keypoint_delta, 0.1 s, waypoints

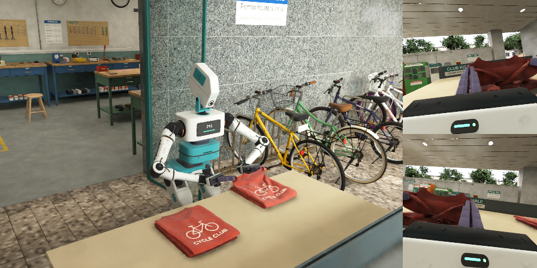R 207 864 1891, 70 -34 -62, -66 0 -75, 3. L 400 865 2033, 38 -35 -86, -91 0 -41, 4. Base. Camera 1741, 1 30 95, 100 -2 0

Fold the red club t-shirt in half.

R493534510492483502498483508 L494534511501484507493484504 B500500500
